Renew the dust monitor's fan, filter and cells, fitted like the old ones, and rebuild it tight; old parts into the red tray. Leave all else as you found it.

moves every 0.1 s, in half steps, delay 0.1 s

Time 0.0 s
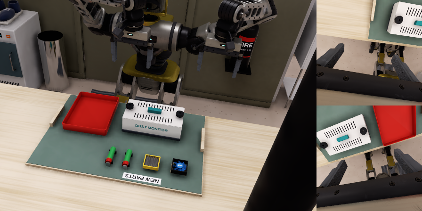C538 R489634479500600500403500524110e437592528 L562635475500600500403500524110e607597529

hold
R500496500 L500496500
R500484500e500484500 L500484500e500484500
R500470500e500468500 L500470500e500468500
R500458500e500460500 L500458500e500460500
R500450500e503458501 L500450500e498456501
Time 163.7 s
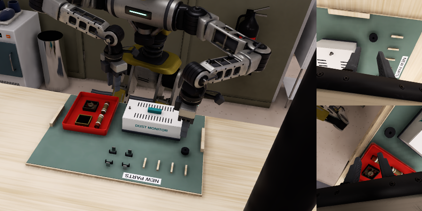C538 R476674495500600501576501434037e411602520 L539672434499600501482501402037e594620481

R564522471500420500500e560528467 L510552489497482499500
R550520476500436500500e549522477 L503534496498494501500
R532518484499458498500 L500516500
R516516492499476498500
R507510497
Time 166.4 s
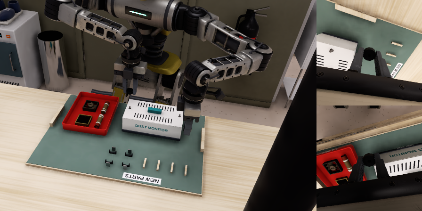C538 R489667489500600499599500484025e422601515 L538665441500600499493499400026e597619484

R502466463500458500500 L485496585503490501500
R503488452500444500500e522506491 L486516578503492501500
R506504439500432500500e530516488 L490524554500494500500
R505510433500426500500e536518487 L494522529
R504514443500434500500 L497514512
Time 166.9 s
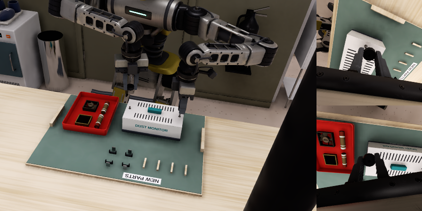C538 R490661476500600500594500533025e429602513 L535666460500600499500499400026e602618488

R502518459498450501500
R501522475498470501500
R501524488500486500500
R500514496500494500500
R499504498
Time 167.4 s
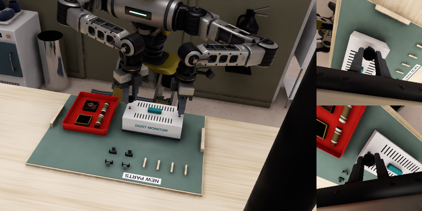C538 R490666468500600500578500562025e433607512 L535667461500600500500500400026e602619488

hold
hold
hold
R501510502 L500510500
R501520502499500498500 L500520500
R501524502 L500522500
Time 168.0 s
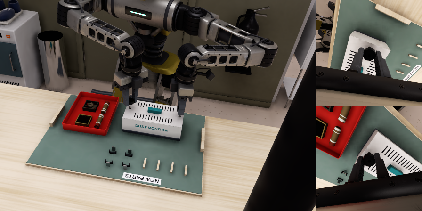C538 R490669468500600500578500563025e433608511 L535669461500600500500500400026e602619488

R498520501 L500518500
R500514500 L500514500501500502500
R500512500 L500512500
hold
hold
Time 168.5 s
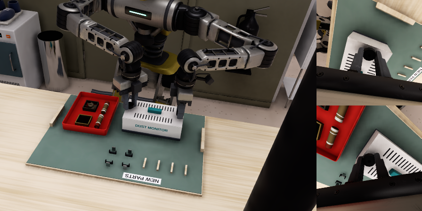C538 R490672468501600500578500562025e432610511 L535672461499600500500500400026e602620488

R501504502500550500500e500496500 L502506499500548500500
R501504502500598500500 L502506499499598498500
R501504502500614500500e501490502 L502506499499614498500
R501504502502616499500 L502506499500616500500e500498500
R501504502502616499500 L502506499500616500500
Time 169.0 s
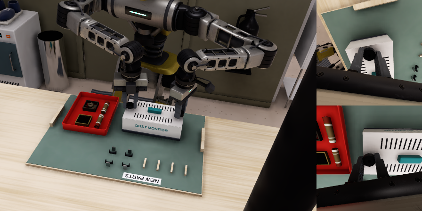C538 R490672468500600499599500487025e433608511 L535672461500600500428500431026e602620488

R501504502500616500500 L501506497500616500500
R501504502502618499500e501490502 L501506497500618500500
R501504502501618497500 L499506498500618500500
R501504502501616497500 L499506498500616500500
R501504502501616497500e500494500 L499506498498616501500
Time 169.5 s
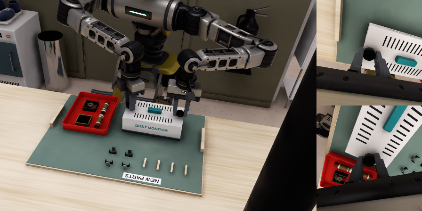C538 R490672468500600499533500406025e433606512 L535672461500600501406500533026e602620488

R501504502499618498500 L499506498498618501500
R501504502500618500500e504486503 L499506498500618500500
R501504502501616497500 L497506499500616500500e499496498
R501504502501616497500 L497506499500616500500
R501506502500616500500 L497506499500618500500
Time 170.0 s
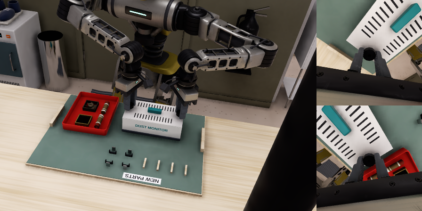C538 R490672468500600499430499428025e434603512 L535672461500600501487499599026e602619488

R501506502502616499500e505490502 L497506499500618500500
R501506502501618497500 L497506499500618500500
R501506502499618498500e505486502 L498506501500618500500
R501506502501616497500 L498506501500616500500
R501506502501616497500e508482503 L498506501500616500500
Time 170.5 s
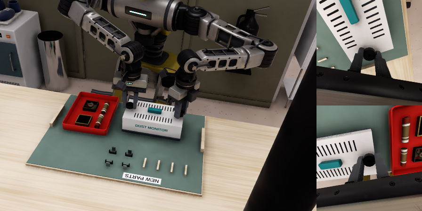C538 R490672468500600499405500530025e436599512 L535672461500600500583500556026e602620488

R501506502499616498500 L498506501500618500500
R501506502499616498500 L498506501500618500500e499492498
R501506502501618497500e511482504 L498506501500618500500
R501506502501618497500 L499506503500618500500
R501506502499616498500 L501506502500616500500
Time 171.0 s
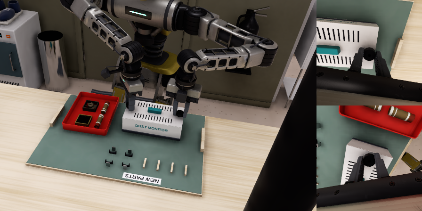C538 R490672468500600500485500599025e439594514 L535672461500600500587500451026e602619488

R501506502499608498500e513480505 L501506502502608499500
R501504502500568500500 L501506502502568499500
R501504502500524500500 L501506502500526500500
hold
hold
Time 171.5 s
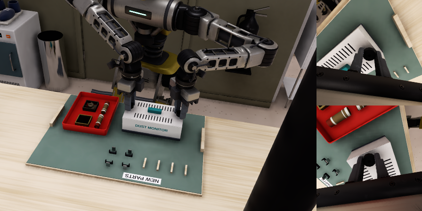C538 R490672468500600499536501593025e441591514 L535672461499600500550500414026e602619488

R500500500 L500500500
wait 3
R500500500500500500510 L500500500500500500510
R500502500 L500502500
R500504500 L501504502502500499500
R500504500 L501504502
R500502500500498500500 L500502500500496500500
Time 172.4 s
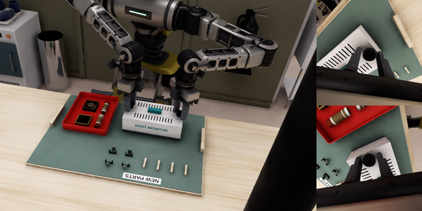C538 R490673468500600499536501593035e441591514 L535673461500600500550500414036e602619488

R501500502500462500500 L500502500500462500500
R500500500500416500500 L500500500500418500500
R500502500500394500500e488518494 L499500498500394500500
R500500500500390500500 L500500500500388500500
R500500500500388500500 L502500499500388500500
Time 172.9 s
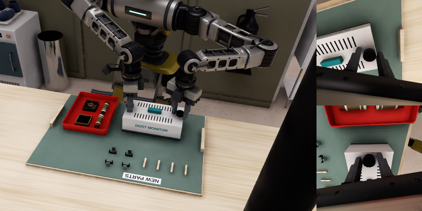C538 R490673468500600500474501596035e438595513 L535673461500600500592500460036e602619488

R500500500500388500500e491520495 L500500500500388500500
R500500500498388501500 L500500500500388500500
R500500500499388503500e495514498 L500500500500388500500e499496498
R500500500501388502500 L500502500500388500500
R500502500500388500500e494516496 L500500500500388500500
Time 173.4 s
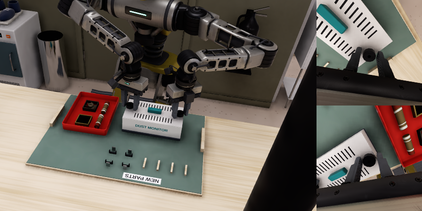C538 R490673468500600499403500523035e436600512 L535673461500600500579500562036e602619488

R499502498500388500500 L500500500502388499500
R500500500500388500500e498512496 L500500500501388502500
R500500500500390500500 L500502500500388500500
R500500500498390501500 L500500500500388500500
R501500502500388500500e497510499 L500500500500388500500
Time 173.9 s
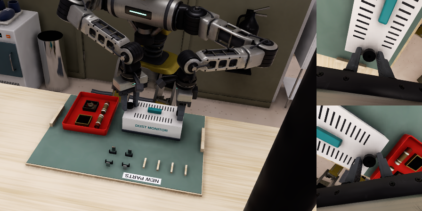C538 R490673468500600500433500426035e434604512 L535673461500600500483500599036e602619488

R500500500500388500500 L500500500500388500500
R500500500498388501500 L500500500501390502500
R500500500498388501500e499506498 L500500500501390502500e500494500
R500500500501388502500 L500500500500388500500
R500500500501388502500 L500500500500388500500
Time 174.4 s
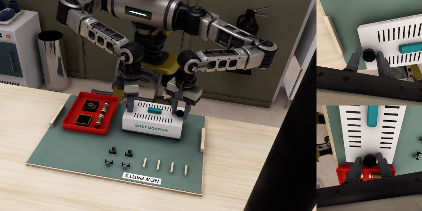C538 R490673468500600500533499406035e433607512 L535673461500600500406500533036e602619488

R500502500500388500500e499510498 L500500500502388499500
R499500498500392500479 L500500500500390500478
R500500500498428501500 L500500500500426500500
R500500500500472500500 L500500500500472500500
hold
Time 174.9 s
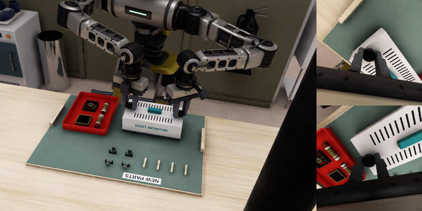C538 R490673468500600500593500463025e433609511 L535673461500600500414501450026e602620488

R500500500500502500500 L500500500500504500500
R500500500500538500500e499490503 L500500500500540500500
R500500500499584498500 L500500500500584500500
R500500500499608498500 L500500500500606500500
R500500500500612500500e503490501 L500500500500610500500e500494500
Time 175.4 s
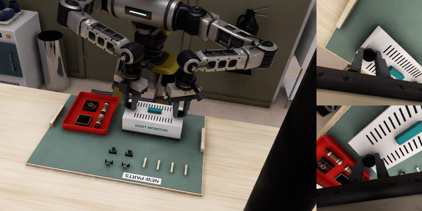C538 R490673468500600500571500429025e433608511 L535673461500600500401500489026e602620488

R500500500499612498500 L500500500500612500500
R500500500499612498500e501486502 L500500500500612500500
R500500500500612500500 L500500500500612500500
R500502500500612500500 L500500500500612500500
R500502500500612500500e504490500 L500500500500612500500
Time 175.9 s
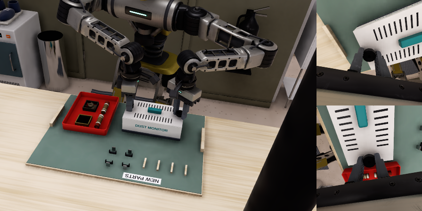C538 R490673468500600500472500404025e434605512 L535673461500600500443500582026e602620488

R500502500500612500500 L500500500500612500500
R501502502500612500500e504486503 L500500500500612500500
R501502502499612498500 L500500500500612500500
R501502502499610498500e504484503 L500500500500612500500
R501502502501610497500 L500500500500612500500
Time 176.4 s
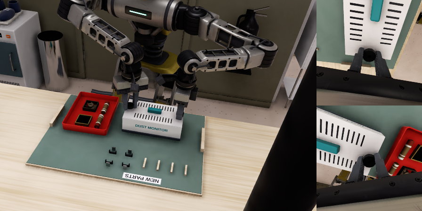C538 R490673468500600499402500479025e435601512 L535673461500600500544500590026e602620488

R501502502501612497500 L500500500500612500500e499492498
R501502502501612497500e508482503 L500500500500612500500
R501502502499612498500 L500500500500612500500
R501502502499612498500 L500500500500612500500
R501502502499612498500e508484503 L500500500500612500500
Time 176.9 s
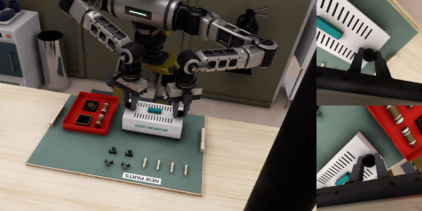C538 R490673468500600500435500576025e438597513 L535673461500600501600500504026e602619488

R503502501499612498500 L500500500500612500500
R503502501499612498500e512480506 L500500500500612500500
R503502501499608498500 L500500500500608500500
R503502501499572498500 L500500500500574500500
R502502499499528498500
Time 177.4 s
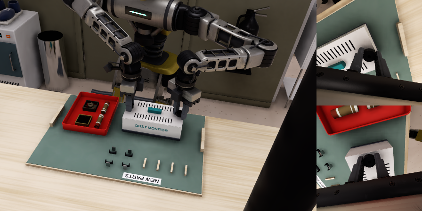C538 R490673468500600500530500595025e440592514 L535673461500600501556500417026e602619488

L500500500500506500500
hold
hold
R500500500500500500500
hold
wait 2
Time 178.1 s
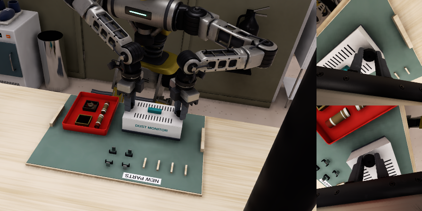C538 R490673468500600500537500593025e440592514 L535673461500600501550500414026e602619488

R500500500500500500510 L500500500500498500510
L500500500500498500509
R500500500500498500500
R500500500500468500500 L500500500500472500500
R502500499500424500500 L500500500500426500500
R502502499500396500500e489516496 L500500500500396500500
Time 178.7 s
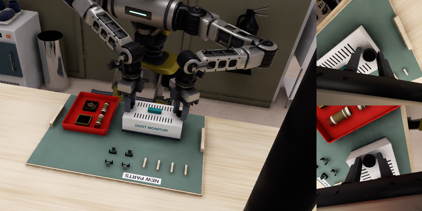C538 R490673468500600500519500598035e439594513 L535673461500600501565500424035e602620488

R500502500500388500500 L500502500500388500500
R498500501500388500500 L500502500500388500500
R500500500500390500500e490516498 L500500500500388500500
R500500500498388501500 L500498500500388500500
R500500500498388501500 L500500500500388500500
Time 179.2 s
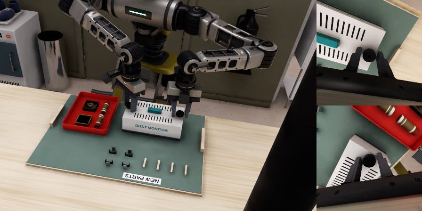C538 R490673468500600500424501565035e436599513 L535673461500600501598500519035e602620488

R500500500500388500500e495512498 L500500500500388500500e498494501
R500500500501388502500 L499500498500388500500
R500500500501388502500 L500500500500388500500
R500500500500390500500e496512497 L500500500502390499500
R500500500500390500500 L500500500500390500500
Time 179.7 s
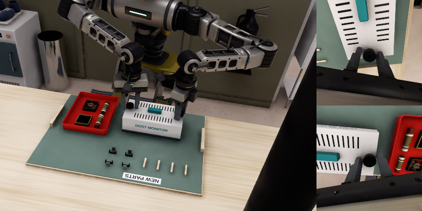C538 R490673468500600500407500464035e435603512 L535673461500600500530500595035e602620488

R500500500498388501500 L500500500500388500500
R500500500500388500500e494510501 L500500500500388500500
R500500500500388500500 L500500500500388500500
R500500500498388501500 L500500500500388500500e503496501
R500500500498388501500 L500500500501388502500
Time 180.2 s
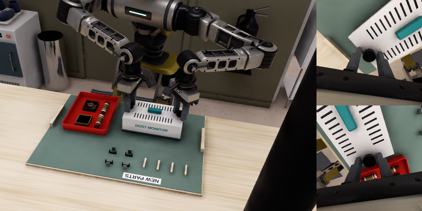C538 R490673468501600500487500401035e433606512 L535673461500600500431500572035e602620488

R500500500501388502500e500506500 L500500500501388502500
R500500500501388502500 L500502500502388499500
R500500500500388500500 L500500500500388500500
R500502500500390500479e499510498 L500500500500388500479
R500500500498418501500 L500500500500418500500
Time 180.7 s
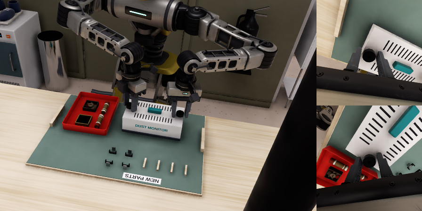C538 R490673468500600500581500441032e433609511 L535673461500600500404500474035e602620488

R500500500500464500500 L500500500500464500500
R500500500500492500500
hold
R500500500500530500500 L500500500500530500500
R500500500500576500500e503492501 L500500500500576500500
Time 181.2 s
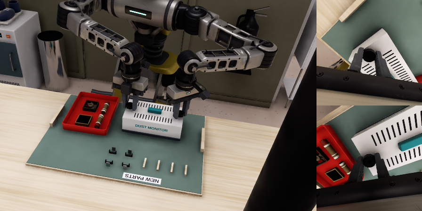C538 R490673468500600500592500461026e433609511 L535673461500600500412500452027e602620488

R500500500500604500500 L500500500500604500500e499494498
R500500500500610500500 L500500500500612500500
R500500500499612498500e502492499 L500500500500612500500
R500500500499612498500 L500500500500612500500
R500500500499612498500e501486502 L500500500500612500500
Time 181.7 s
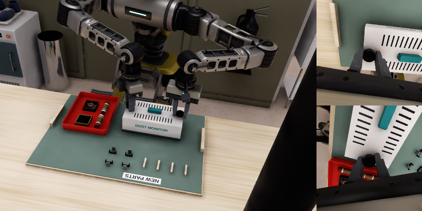C538 R490673468500600500518500402026e433607512 L535673461500600500412500547027e602619488

R500500500500612500500 L500500500500612500500
R500500500500612500500 L500500500500612500500
R500500500500612500500e504486503 L500500500500612500500
R500500500499612498500 L500500500500612500500
R500500500499612498500 L500500500500612500500
